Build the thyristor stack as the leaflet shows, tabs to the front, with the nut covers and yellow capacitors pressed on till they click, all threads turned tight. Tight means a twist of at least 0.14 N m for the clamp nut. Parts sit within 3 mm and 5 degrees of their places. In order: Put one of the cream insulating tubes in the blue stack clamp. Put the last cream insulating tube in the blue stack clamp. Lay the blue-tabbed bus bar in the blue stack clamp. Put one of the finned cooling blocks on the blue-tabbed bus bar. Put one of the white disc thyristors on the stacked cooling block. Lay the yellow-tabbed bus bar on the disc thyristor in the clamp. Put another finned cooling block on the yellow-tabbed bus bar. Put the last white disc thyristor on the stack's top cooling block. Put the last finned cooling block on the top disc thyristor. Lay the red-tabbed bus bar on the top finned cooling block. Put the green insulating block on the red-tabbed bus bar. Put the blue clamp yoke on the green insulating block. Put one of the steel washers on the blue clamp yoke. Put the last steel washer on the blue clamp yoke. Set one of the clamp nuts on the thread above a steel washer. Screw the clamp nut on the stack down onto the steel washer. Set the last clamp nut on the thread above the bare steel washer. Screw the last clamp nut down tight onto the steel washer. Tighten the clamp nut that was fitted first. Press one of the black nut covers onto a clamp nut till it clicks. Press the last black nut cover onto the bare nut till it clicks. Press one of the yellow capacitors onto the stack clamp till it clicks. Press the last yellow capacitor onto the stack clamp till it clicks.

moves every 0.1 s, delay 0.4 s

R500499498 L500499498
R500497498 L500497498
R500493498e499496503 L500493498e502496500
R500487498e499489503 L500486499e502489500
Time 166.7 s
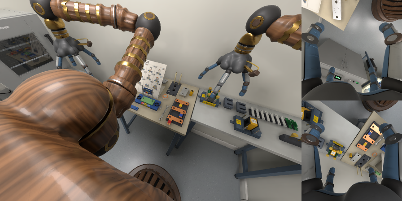C549 R596591359500600500423500564195t500390679i609500679m500609679r391500679e640535266 L394585386500600500577500436196t500610679i610500679m500390679r390500679e496530378 E540549

R500481498e499483502 L500481498e502483500
R500476498e498480503 L500476498e502481500
R500471498e498478503 L500471498e502478499
R500474498e498479503 L500474498e502479500
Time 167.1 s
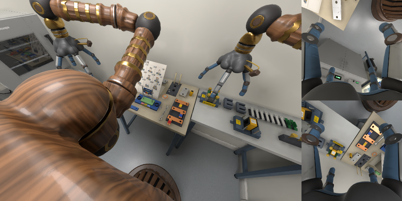C549 R596591359500600500423500564195t500390679i609500679m500609679r391500679e640535265 L394584386500600500577500436196t500610679i610500679m500390679r390500679e496530378 E540549

R500477499e498480503 L500477498e502480500
R500479499e498481503 L500478498e502481500
R500480498e499482502 L500479499e502482500
R500480498e499482502 L500480498e502483500
